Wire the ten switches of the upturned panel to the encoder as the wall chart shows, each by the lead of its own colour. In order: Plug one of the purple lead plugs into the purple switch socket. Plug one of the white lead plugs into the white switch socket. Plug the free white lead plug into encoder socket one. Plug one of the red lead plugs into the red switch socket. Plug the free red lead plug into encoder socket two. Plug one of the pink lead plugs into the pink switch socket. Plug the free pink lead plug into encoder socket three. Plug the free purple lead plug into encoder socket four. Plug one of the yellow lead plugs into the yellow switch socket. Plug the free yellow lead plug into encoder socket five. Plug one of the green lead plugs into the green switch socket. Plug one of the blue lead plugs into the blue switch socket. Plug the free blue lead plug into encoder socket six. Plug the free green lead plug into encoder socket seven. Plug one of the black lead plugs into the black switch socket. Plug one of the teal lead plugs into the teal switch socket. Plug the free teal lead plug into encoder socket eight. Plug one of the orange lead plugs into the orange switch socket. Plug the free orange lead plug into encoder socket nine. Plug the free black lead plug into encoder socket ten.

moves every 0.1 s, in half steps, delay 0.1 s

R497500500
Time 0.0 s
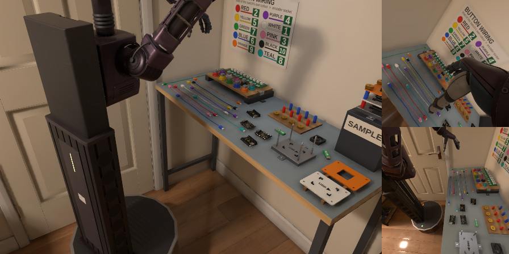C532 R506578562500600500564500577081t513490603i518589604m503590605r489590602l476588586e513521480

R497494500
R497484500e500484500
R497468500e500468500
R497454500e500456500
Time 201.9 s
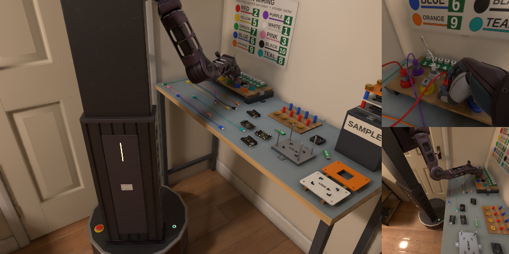C532 R550643607474578556586493550004t514526592i515548591m506537553r492536547l482535543e508600513

Rt501519488i504484489
R500496500t501520488i503484489
R499490502
R497484500i503483489
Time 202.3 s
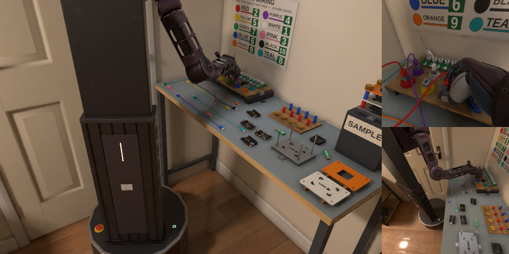C532 R549643608474578556586493550003t513527591i516548591m506537553r492536547l482535543e508600513

R497482500
R497486500
R497494500
Rt505517492i504482487
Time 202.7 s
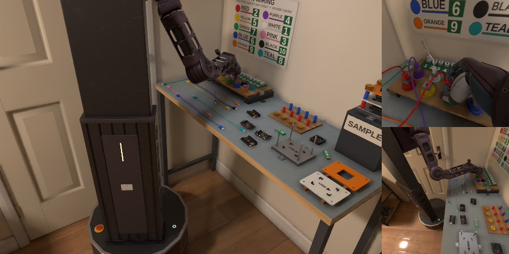C532 R549640608474579556586493550001t510529589i516548592m506537553r492536547l482535543e508600513

hold
hold
hold
hold
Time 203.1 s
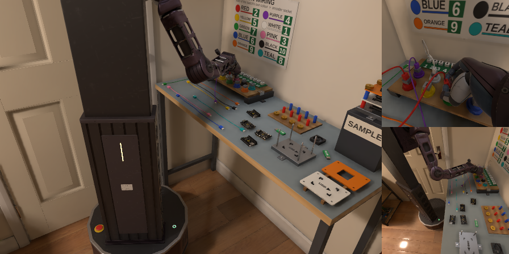C532 R549640608474579556586493550001t510529590i515548592m506537553r492536547l482535543e508600513

Rt505514494i503485489
Rt505511496i503487491
Rt505509496i502489492
Rt505508497i502490493
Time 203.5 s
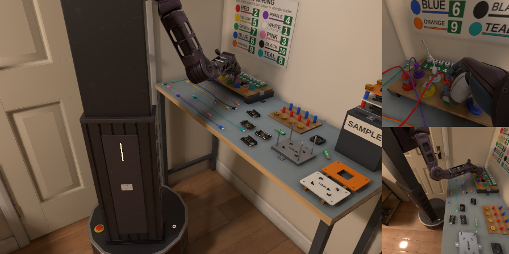C532 R549640608474579556586493550001t511529590i516548592m506537553r492536547l482535543e508600513

Rt503508497i501491494
Rt502507497i498492495
Ri497493496
Rt503507497
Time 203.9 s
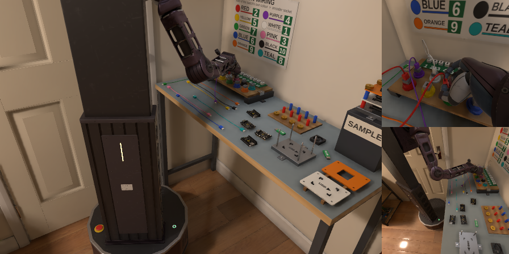C532 R549640608474579556586493550002t513527591i517548591m506537553r492536547l482535543e508600513

Ri501493496
hold
hold
hold
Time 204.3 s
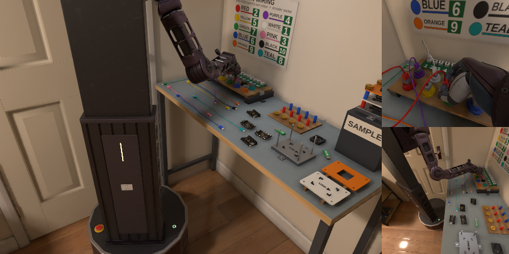C532 R549640608474579556586493550003t514527591i515548591m506537553r492536547l482535543e508600513

Rt501510496i502491495
Rt501511495i502490494
hold
hold
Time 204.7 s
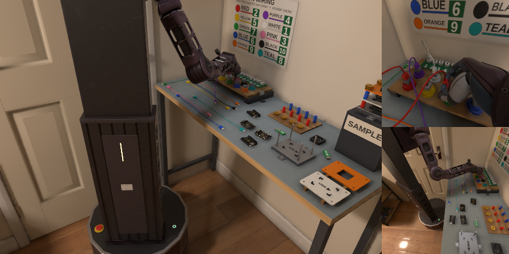C532 R549640608474579556586493550003t514527591i516548591m506537553r492536547l482535543e508600513

R502480497t502511495
R510460490499502502500
R530448475498504506500
R550444467497504510500
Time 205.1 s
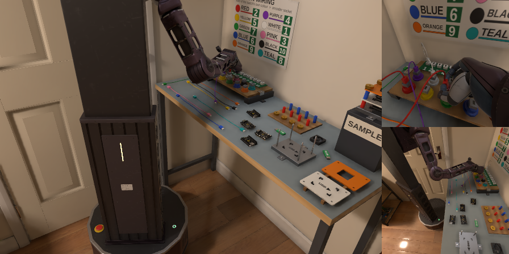C532 R551635606473579556587494549003t515527591i516548591m506537553r492536547l482535543e509599512

R566450493503498507500
R571462535510496503500
R554490580519502504500
R529516604524510507500
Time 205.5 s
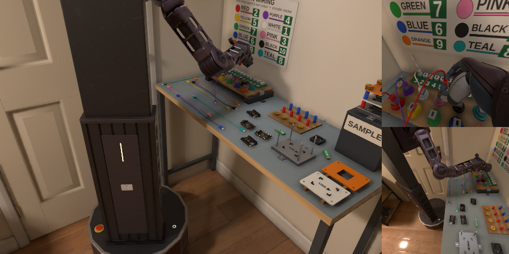C532 R564626608470575559587496550003t515527591i516548591m506537553r492536547l482535543e520592512

R511534609523516509500
R501542599519516508500
R495546583511510505500
R493546566
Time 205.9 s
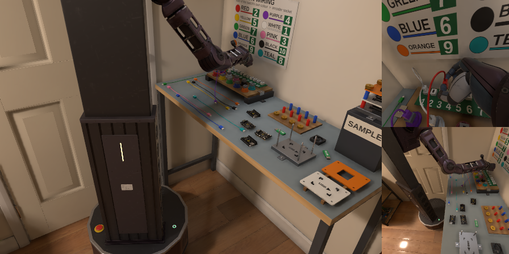C532 R567633629471563572591495541003t515527591i516548591m506537553r492536547l482535543e520595531

R491540547
R491532530
R492518514
hold
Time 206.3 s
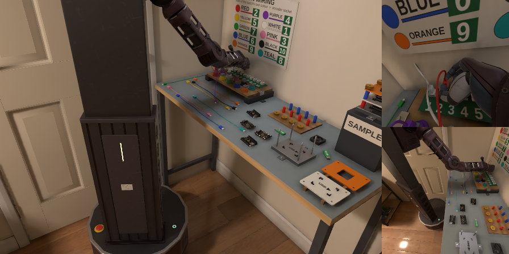C532 R566641637471563572591495540003t515527591i516548591m506537553r492536547l482535543e519594544

hold
hold
hold
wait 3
R494504501502498497500
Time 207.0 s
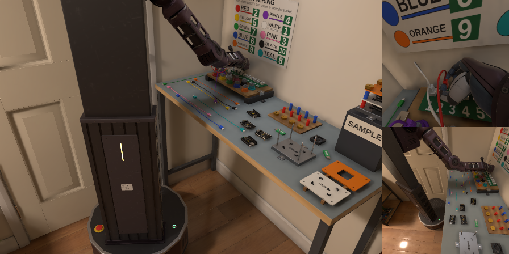C532 R566641638471563572591495540003t515527591i516548591m506537553r492536547l482535543e519594545

R492510504503496495500
R490510507503496495500
R490504510502498494500
R490500510
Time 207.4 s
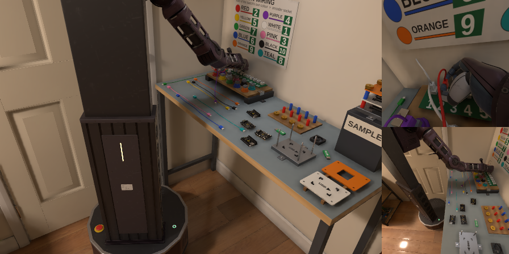C532 R565643639472562573590492542003t515527591i516548591m506537553r492536547l482535543e518594547

R490500507
hold
R497498500
hold
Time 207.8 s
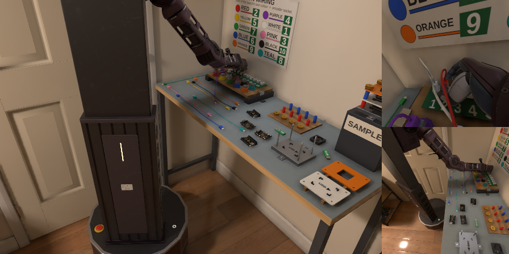C532 R564643640473563573590491542003t515527591i516548591m506537553r492536547l482535543e517595548

hold
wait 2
R497500500
R497504500499500502500
R497504500499498502500
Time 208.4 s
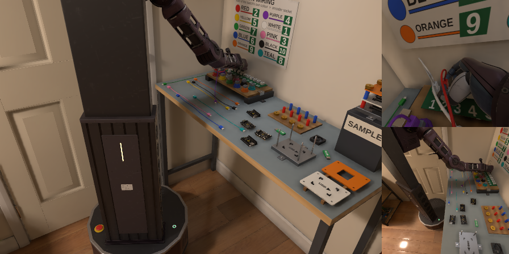C532 R564643640473563573590491542003t515527591i516548591m506537553r492536547l482535543e517595549

R497504500499496502500
R497504500498492499500
R496504499497492498500
R496504499495492497500
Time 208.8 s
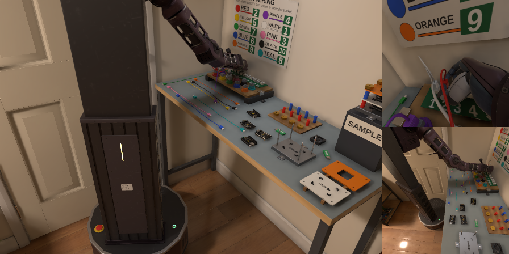C532 R564644640470563572589492545003t515527591i516548591m506537553r492536547l482535543e517594551

R496504499495494497500
hold
hold
Rt500513494i502489493
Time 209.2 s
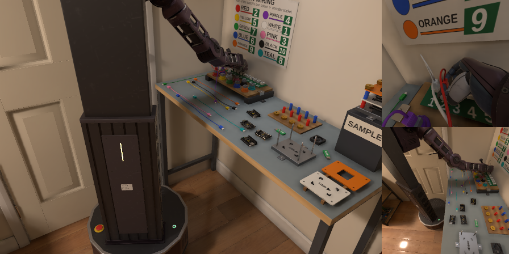C532 R564644640468565569587491548003t516527590i516548591m506537553r492536547l482535543e518593551

Rt500515492i503486491
Rt500516492
hold
hold
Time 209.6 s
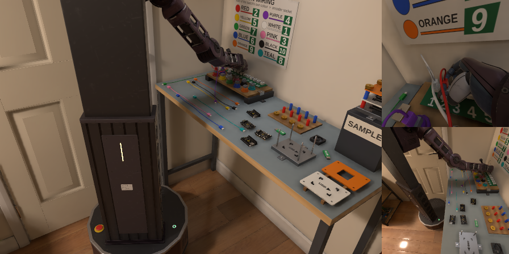C532 R564644640468565569587491548002t515528590i516548591m506537553r492536547l482535543e518593551

hold
R497504498502504501500
R497506498504506501500
R497506498500504497500
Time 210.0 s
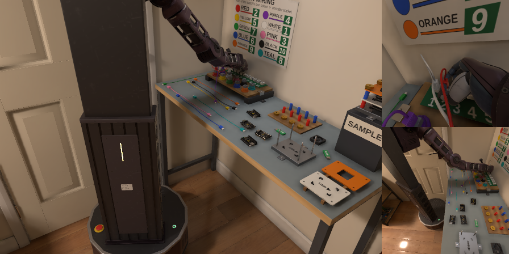C532 R564644641469565569587491548002t515528590i515548591m506537553r492536547l482535543e518593551

R496506499490498493500
R496508499487494494500
R496508499491494496500
R497508498502496501500
